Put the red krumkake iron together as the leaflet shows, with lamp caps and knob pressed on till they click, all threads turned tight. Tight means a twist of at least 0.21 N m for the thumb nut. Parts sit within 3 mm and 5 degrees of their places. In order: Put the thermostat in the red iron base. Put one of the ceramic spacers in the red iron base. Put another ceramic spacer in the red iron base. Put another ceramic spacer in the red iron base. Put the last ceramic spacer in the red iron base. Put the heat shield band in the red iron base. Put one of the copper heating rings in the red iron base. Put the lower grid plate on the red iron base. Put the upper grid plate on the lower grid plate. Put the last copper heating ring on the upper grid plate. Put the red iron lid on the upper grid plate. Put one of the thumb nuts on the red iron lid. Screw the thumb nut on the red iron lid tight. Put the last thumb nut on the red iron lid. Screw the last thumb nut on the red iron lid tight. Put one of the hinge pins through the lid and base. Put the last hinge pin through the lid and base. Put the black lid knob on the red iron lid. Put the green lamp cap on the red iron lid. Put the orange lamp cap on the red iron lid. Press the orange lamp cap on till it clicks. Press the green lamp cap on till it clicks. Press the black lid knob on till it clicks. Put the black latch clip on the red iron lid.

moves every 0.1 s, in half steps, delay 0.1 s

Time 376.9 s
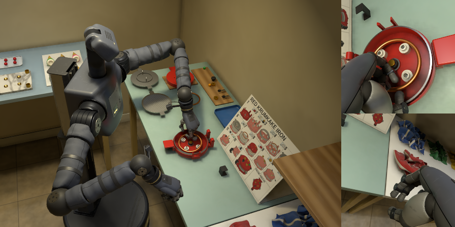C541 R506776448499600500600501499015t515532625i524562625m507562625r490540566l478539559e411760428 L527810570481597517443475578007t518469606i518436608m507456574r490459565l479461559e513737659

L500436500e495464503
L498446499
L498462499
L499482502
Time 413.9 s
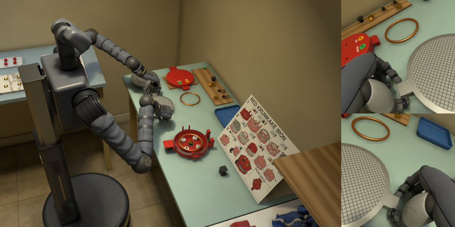C541 R499816604493596525597500526009t515530624i515564625m507545563r490543556l478542551e475802511 L485814655509597476404502473013t515473625i515433625m506457574r490460566l478461560e391753706

Lt500500499i500505500
Lt501486496i502514496m500500499r500500499l501500499
Lt503470488i505528488m500500497r500500497l501500497
Lt505459480i507537479
Li507536480m500500497r500500497
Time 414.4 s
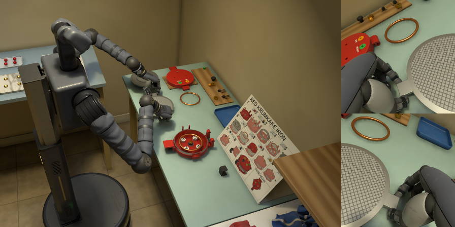C541 R499816604493596525597500526009t515530624i515564625m507545563r490543556l478542551e475802511 L485814655509597476404502473009t515471624i516437625m506457572r490460564l479461557e391753706

Lt505459480i507537480m500500497r500500497l500500498
Lt505460481m500500497l500500498
Lm500500497r500500497l500500498
R500494500 L500496500m500500497r500500497l500499498
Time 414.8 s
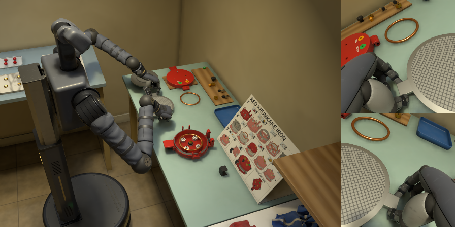C541 R499816604493596525597500526009t515530624i515564625m507545563r490543556l478542551e475802511 L485814655509597476404502473009t515470624i516436625m506457569r490460561l479460555e391753706

R500478500497500500500 L500484500498500499500
R499462502496500499500e523484519 L500470500496500499500m500500497r500499498l500499498
R499456502496500499500 L499464502496500499500
R497460500496500499500 L499466502496502499500
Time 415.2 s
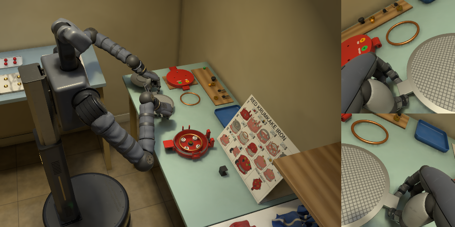C541 R499811604493597523597500526010t515530624i515564625m507545563r490543556l478542551e477801513 L485811655509596474404502473009t515470624i516436625m506456565r491460558l479459553e391752706

R498474499 L498480499m500499498r499499499l500499498
L498492499
hold
Lm500499499r500499499
L500498500
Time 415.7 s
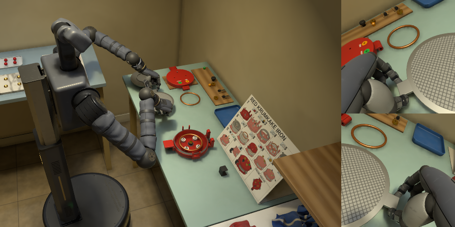C541 R499807604494597522597501526010t515530624i515564625m507545563r490543556l478542551e480799516 L485807655509596472404501474009t515470624i516436625m506455563r490459557l478458551e390750707

hold
hold
R500498500
hold
R500500500t507539481
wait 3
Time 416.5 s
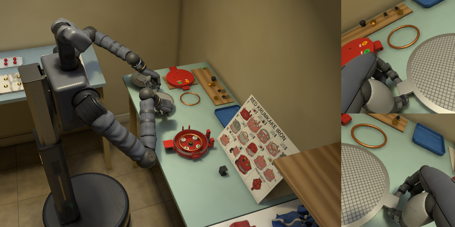C541 R499807604494597522597501526010t515530624i516564625m507545563r490543556l478542551e480799516 L485807655509596472404501474010t515470624i516436625m506455562r490458556l478458551e390750707

R501478496 L501478496
R507460487 L507462487
R523466462 L524468460
R538486434 L538486434e572502478
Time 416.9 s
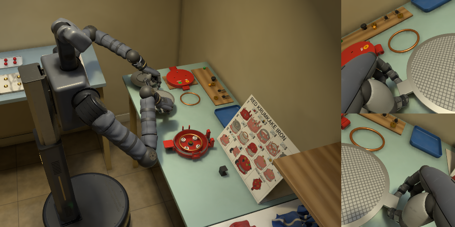C541 R500802602494597522597501526010t516530624i516564625m507545563r490543556l478542551e481798516 L486803654509596472404501473010t515470624i516436625m506455562r490458556l478458551e390749707

R547498418 L549496419e586506471
R550500418 L551498416e589506463
R549498419500502500500 L550498418
R546498420 L546498420
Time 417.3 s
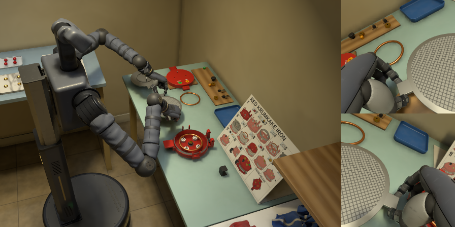C541 R510802585493597522597501526010t516530624i516564625m507545563r490543556l478542551e480793499 L496802637509596472404501474010t515470624i516436625m506455562r490458556l478458551e407750701

R546498420 L546498420498502499500
R547498418 L549498419e574506445
R547498418500502500500 L550496418e573500440
R547498418 L549496419e569502436
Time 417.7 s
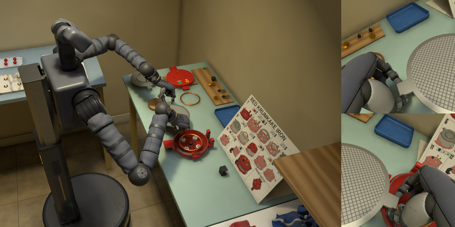C541 R520802568493597522597501525010t516530624i516564625m507545563r490543556l478542551e475786481 L507802619508596472403501475010t515470624i516436625m506455562r490458556l478458551e424752690

R547498421e475444435 L549498419e564504433
R546498420 L547498421501502498500e559504429
R546498420500502500500 L546498420e554504425
R546498420 L546498420e549504422
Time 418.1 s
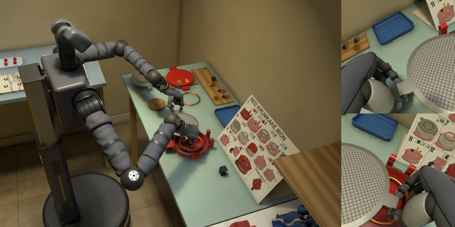C541 R531802550494597522597501524010t516530624i516564625m507545563r490543556l478542551e469774467 L517802602508596472403501475010t515470624i516436625m506455562r490458556l478458551e438752676

R546498422 L546498422e545500421
R540498431 L543498430e537502425
R528508451 L530506452e523502448
R514514473 L514512473
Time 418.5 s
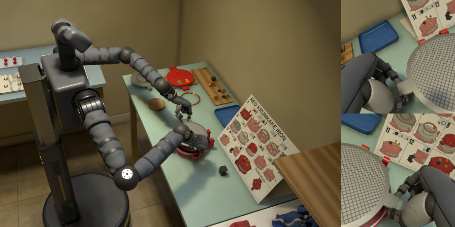C541 R540802534494597522597501524010t516530624i516564625m507545563r490543556l478542551e465764459 L527802586508596472403501475010t515470624i516436625m506455562r490458556l478458551e447753659

R503510492 L504510491
hold
R499498502
hold
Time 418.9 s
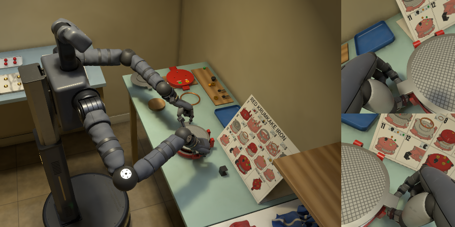C541 R541804532494597522597501524010t516530624i516564625m507545563r490543556l478542551e464763458 L528804584509596472403502475010t515470624i516436625m506455562r490458556l478458551e449754655

R498498499500502500500
R496502499 L497500500500502500500
R493504500500502500500 L496504499
R493506500 L496506499500502500500
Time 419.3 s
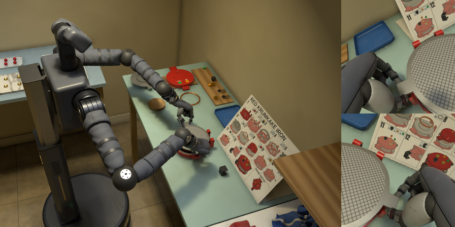C541 R541805532494597522597501523010t516530624i516564625m507545563r490543556l478542551e463763458 L528805584508596472403501476010t515470624i516436625m506455562r490458556l478458551e449754655

R496508499 L497508500
R497510500 L499508502
R499510502 L499510502
R499510502 L500510500
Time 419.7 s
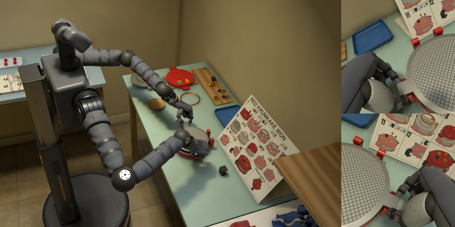C541 R540808532494597522597501523010t516530624i516564625m507545563r490543556l478542551e462764458 L528807584508596472403501477010t515470624i516436625m506455562r490458556l478458551e448755655

R499510502 L500510500
R497510500 L498508499t506460480r500499499
R497510500 L498508499
R499506502 L498506499
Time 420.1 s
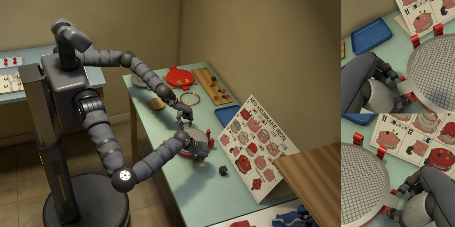C541 R540810532494597522597501523010t516530624i516564625m507545563r490543556l478542551e462765458 L528809584508596472403501477010t515470624i516436625m506455562r490458556l478458551e448757654

R500502500 L498504499
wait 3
R499502502t502521493i503479492 L500500500t503478493i503520493
Rt499500500i500499500 Lt501500500i500501500
Rt500499500i500502500 Lt500501500i500499500
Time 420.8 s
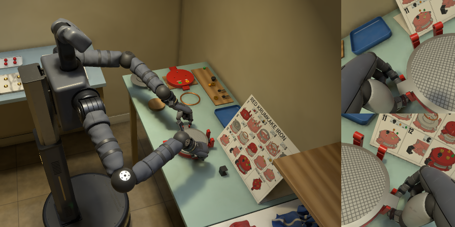C541 R540810532494597522597501523011t515529624i515564625m507545563r490543556l478542551e462766458 L528810584508596472403502477011t515471624i515435625m506455562r490457556l478458551e448757654

Rt501498500i501503500 Lt500502500i500498500
Rt501497500i500503500 Lt500503500i500497500
Rt501491500i500507500m500499503r500499502l500499501 Lt500509500i500492500m500501503r500501502l500501501
Rt501490500i500509500m500499506r500496504l501497503 Lt501509500i500491500m500501506r500502506l501503503
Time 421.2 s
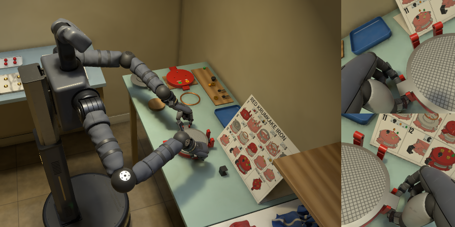C541 R540810532494597522597501522015t515526624i515568625m507545563r490543556l478542551e462766458 L528810584508596472403502477015t514474624i515433625m506455563r490457556l478458551e448757654

R500500500i500509500r500499505l500499504 Lt501506500i500491500r500501504l501502505
Rt500499500i500503500m499500506r500499503l501499503 Lt500501500i500497500m500500506r500501503
Ri500498500m499500506r500501505l501500506 Li500502500m500500506r500501505l500500502
R500486500 L498488503m500501505l500499503
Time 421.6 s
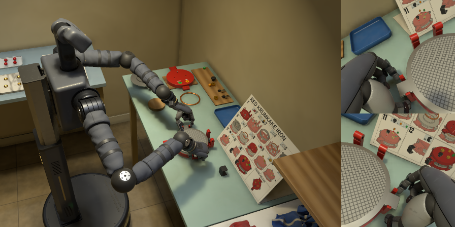C541 R540811532494597522597501522027t516518624i515576625m506544570r490541561l478540555e462766458 L528810584508596472403502477026t515481624i515424625m506456570r490459561l479461555e448757654

R500466500 L495468506t500499500r500500504l500500503
R493450513r500500502 L484464528r500500502
R484446533 L468478561502498501500m500500501e475484561
R472458559500498500500r500499501 L458490588l500500501e463484582
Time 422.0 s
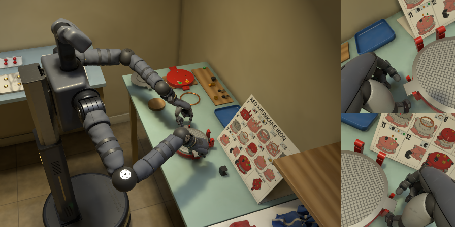C541 R539803533494597522597501522024t516520624i515574625m506544574r490541565l479539559e463763458 L526805588508596472403502476023t515480624i515427625m506457574r490460566l478461558e447755658

R463482585r500499501 L451494598500498500500e449492591
R456500599502496501500 L450498600500498500500e440498590
R455502603 L451496598e439490581
R454504600501498498500 L450496597500498503500
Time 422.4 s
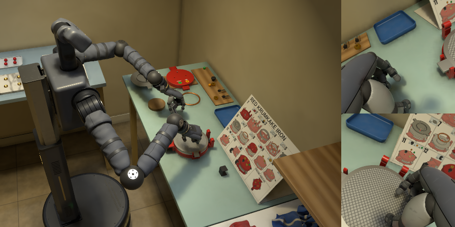C541 R531800552493597523597501524024t516520624i515574625m506544574r490540566l479539559e469770465 L515804609509596473403502475023t515480624i515427625m506457574r490460566l478461559e437753676

R454502600501498498500 L448494598500496503500
R453502602500496500500 L450496600
R453504602 L450498600500498500500e418486562
R454504600502496501500 L451496598500498500500
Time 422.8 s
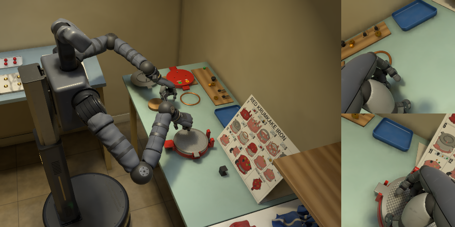C541 R521800574493597523597500526024t516520624i515574625m506544574r490540566l479539559e477784482 L505803630509596473404501473023t515480624i515427625m506457574r490460566l478461559e422752692

R454504600 L450496597502498501500
R454504600500498500500 L450496597502498501500
R454504600500498500500 L450496600500498503500
R454504600500496500500 L450496600e412480530
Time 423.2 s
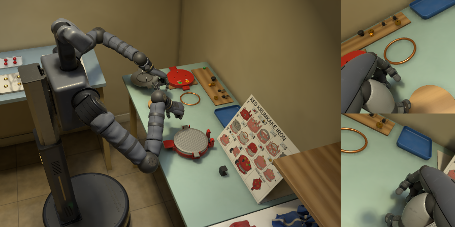C541 R512801595493597523596501528024t516520624i515574625m506544574r490540566l479539559e483792503 L494802651509596474404501471023t515480624i515427625m506457574r490460566l478461559e403749703

R454504600 L451496598500498500500e414476524
R454502600503498500500 L450496597500496500500
R454502600503496500500 L450494597
R454502600e492498593 L450494600502498501500
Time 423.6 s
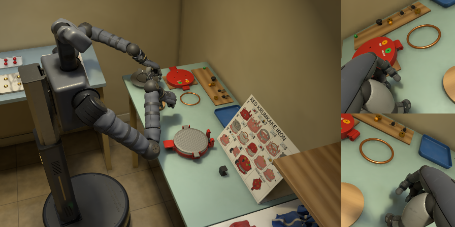C541 R501802620492597524595500530024t516520624i515574625m506544574r490540566l479539559e484796531 L482801675509596474405501469023t515480624i515427625m506457574r490460566l478460559e379745709

R453504599e501482587 L450496600502498501500
R453504599502498501500e503472584 L451496598502496501500
R456504599502496501500e492478586 L451496598
R454502600e478484588 L451494598500498500500
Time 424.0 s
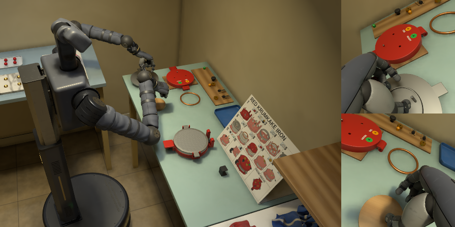C541 R491803642491597524595501532024t516520624i515574625m506544574r490540566l479539559e483792550 L471800697509596475406501467023t515480624i515427625m506457574r490460566l478461559e364743709

R454504600501496498500e474480587 L448496598500498500500
R457502597e487460579 L451498595502498501500
R459502591503498500500e501442570 L456500589502498501500
R466502574e505438558 L467510565
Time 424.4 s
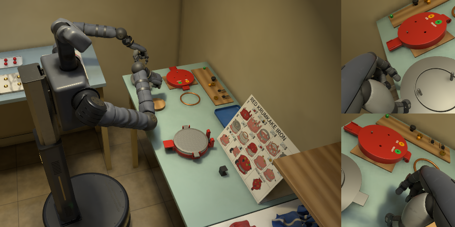C541 R483804661492597524594500534024t516520624i515574625m506544574r490540566l479539559e480787564 L462799715510597476406501465023t515480624i515427625m506457574r490460566l478461559e357742708

R476502554502498501500e502450541 L484526533
R485500531e501468526 L496528509
R495500511 L501514498
hold
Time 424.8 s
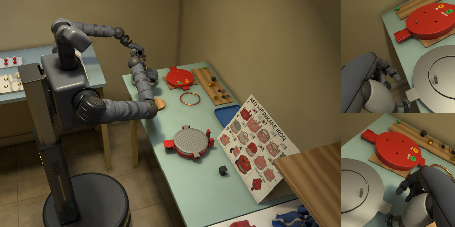C541 R478804671491597524594500535024t516520624i515574625m506544574r490540566l479539559e480776574 L459804722509597476406500465023t515480624i515427625m506457574r490460566l478461559e355743707

L500498497
hold
hold
R501514498e506494499 L500516500499498502500
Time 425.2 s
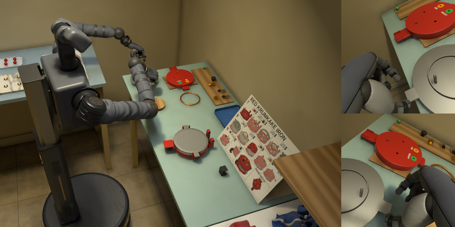C541 R478804671491597524594500535024t516520624i515574625m506544574r490540566l479539559e480776574 L459804721509597476406501465023t515480624i515427625m506457574r490460566l478461559e355743707

R501530498e512490494 L500532500
R503540500e513488492 L501542498
R503542500e509490494 L500542500
R501536498e508492496 L500536500
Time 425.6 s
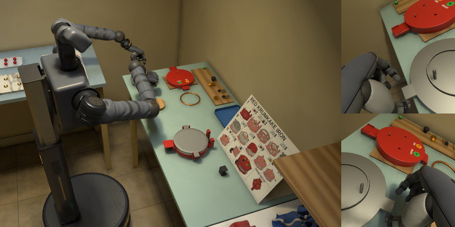C541 R478811671491597524594500535024t516520624i515574625m506544574r490540566l479539559e482774573 L459811721509597476407500464023t515480624i515427625m506457574r490460566l478461559e356744708

R500528497e504496498 L498528499
R500514500e503498500 L498514499
R500504500 L500504500
hold
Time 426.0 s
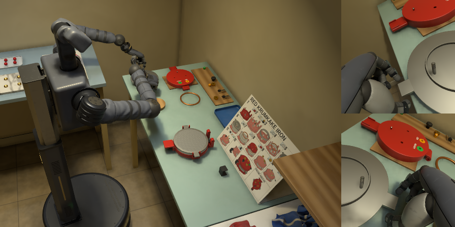C541 R478816671491597524594500535024t516520624i515574625m506544574r490540566l479539559e483773572 L459816721509597475407500465023t515480624i515427625m506457574r490460566l478461559e357745708

Rt500504500i500496500 Lt500496500i500504500
Rt500505500i500495500 Lt500495500i500505500
Li500505500
Rt499504500i499495500 Lt500496500i500505500
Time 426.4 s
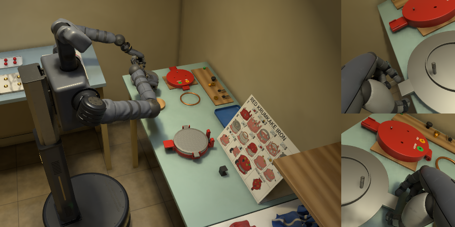C541 R478816671491597524594500535019t516523624i516570625m506544574r490540566l479539559e483773572 L459815721509597476407500464018t515476624i515430626m506457574r490460566l478461559e357745708

Rt499504500i499495500 Lt500496500i500505500
Rt500504500i500495500 Lt500496500i500505500
Rt500505500i500494500 Lt500496500i500506500
Rt500501500i500498500 Lt501493498i501508498
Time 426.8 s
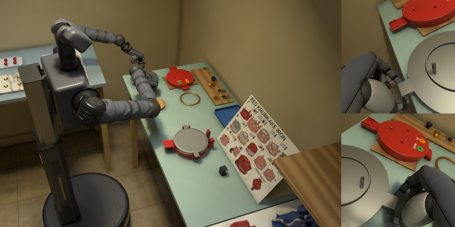C541 R478816671491597524594500535013t515527625i515566626m506544574r490540566l479539559e483773572 L459815721509597476407500464012t515473625i515434626m506457574r490460566l478461559e357745708

Rt501515496i502484495m500500499r500500499l500500499 Lt502477492i504523491m500500497r500499498l501500498
Rt503530488i505470487m500500497r500500497l500500497 Lt504463484i507535482r500500497
Rt505540480i508461479 Lt505460481i507537479m500500497l501500497
Rt505539481m500500497r500500497 Lt505460480i507538479m500500497r500500497
Rt504539481i506460478m500500497r500500497l501501498 Lm500500497r500500497l500500498
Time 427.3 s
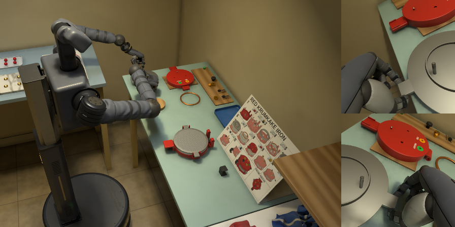C541 R478816671491597524594500535009t516530624i517564626m506544571r490540563l479540557e483773572 L459816722509597476407500464009t515471624i515437625m507457571r490460563l479460557e357745708

Rt505539481m500500497l501501498 Lm500500497l500500498
Rm500500497r500500497l501501498 Lt505460481m500500497r500500497l500499498
R501496498m500500497r500500497l500500498 L501496498
R501476498e510476503 L501476498m500500497r500499497l500499498
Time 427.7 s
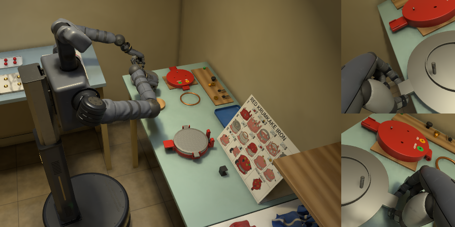C541 R478816671491597524594500535009t515530624i516564625m506544568r490540561l479541555e483773573 L459816722509597476407500464009t515471624i515437625m507456568r491460560l479460554e357745708

R500452500m500500497r500501497l500500498e520448507 L500450500
R498426499e525426510 L498426499m500500497l500499498
R498416496e524420508 L500416497m500499498r499499499
R500426497m500501498r499501499l500501499e517430507 L501426498
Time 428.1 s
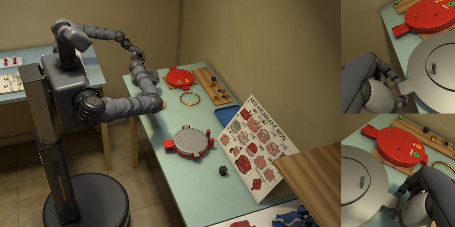C541 R478807671491597524594500535009t515530624i516564625m506544565r490541557l479541552e487764574 L459807722509597476407500464009t515471624i515437625m507456565r491459558l479459552e355743708

R500448500e509452504 L500448500
R500474500e503478502 L500474500m500499499r500499499l500500499
Rr500502499e502490501 L500490500
hold
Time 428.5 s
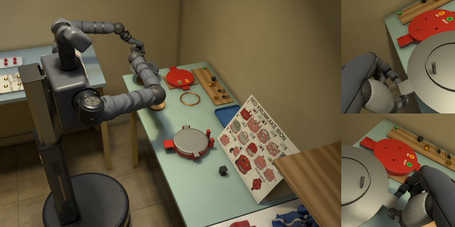C541 R478796671491597524594500535009t515530624i516564625m506545563r490542556l478542551e489754575 L459796722509597476407500464010t515471624i515437625m507455563r490458557l478458551e354741707

hold
hold
hold
L500498497
R500498497
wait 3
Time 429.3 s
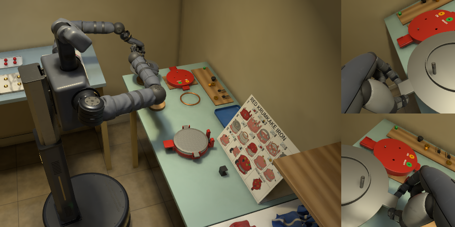C541 R478796671491597524594500535009t515530624i515564625m506545563r490543556l478542551e489753574 L459795721509597475407500464010t515471624i515437625m507455563r490458556l478458551e354741707

B500500494
B500500484
B500500471
R503498495 L503496495 B500500460
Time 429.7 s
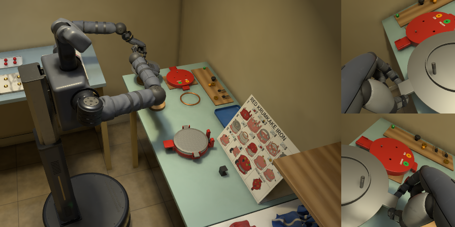C541 R481796668492597525595500532009t515530624i515564625m506545563r490543556l478542551e489753572 L463796719508596475406500467010t515471624i515437625m507455563r490458556l478458551e357741708

B500500449
B500500441
R500496496 B500500434
L501498498 B500500428
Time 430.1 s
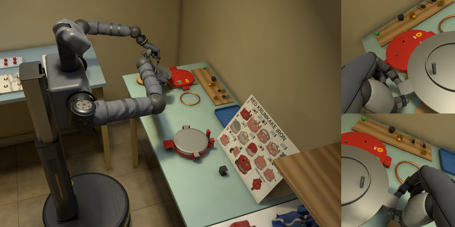C541 R498796648496597526599500514009t515530624i516564625m506545563r490543556l478542551e488753551 L490795702504597474401500485010t515471624i515437625m507455563r490458556l478458551e384741710

B500500424
B500500422
L499496497 B500500421
B500500422
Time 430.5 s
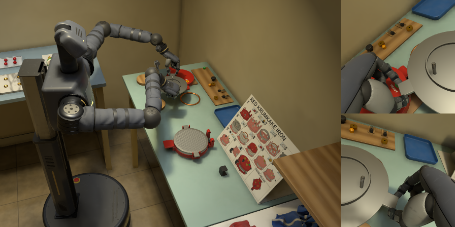C541 R512796623502597526600500494009t515530624i515564625m506545563r490543556l478542551e484753533 L515796677498597474400499505010t515471624i515437625m507455563r490458556l478458551e409741708

B500500426
B500500431
B500500437
B500500446
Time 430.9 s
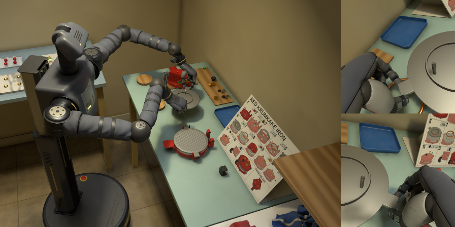C541 R520796593507597525596500473009t515530624i515564625m506545563r490543556l478542551e473753512 L535795646492597475404499527010t515471624i515437625m507455563r490458556l478458551e439741698

B500500456
R498498502 L498498504 B500500466
L496498504 B500500477
R498498502 B500500489
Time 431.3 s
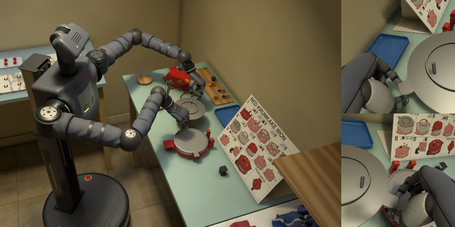C541 R522796575510596524592500460009t515530624i515564625m506545563r490543556l478542551e464753498 L543796625489597476408499539010t515471624i515437625m507455563r490458556l478458551e458741688

R499498504 L497496505
hold
R498496500
L500498498
